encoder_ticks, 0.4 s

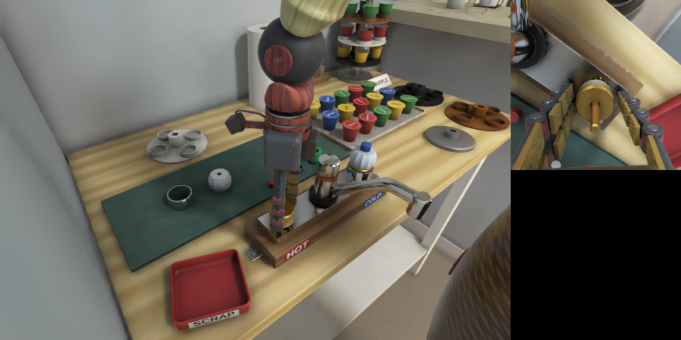R joints -25 13 40 104 0 22 166, 447 195 86, 0 0 -100, -62 78 0, 55. Torso joints 414. Camera 174 451 471, 63 -46 -62, -60 -80 -2
1764,2197,2506,3229,2050,2303,3940,55,414

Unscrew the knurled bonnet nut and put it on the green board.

1766,2197,2507,3229,2055,2301,3934,38,414
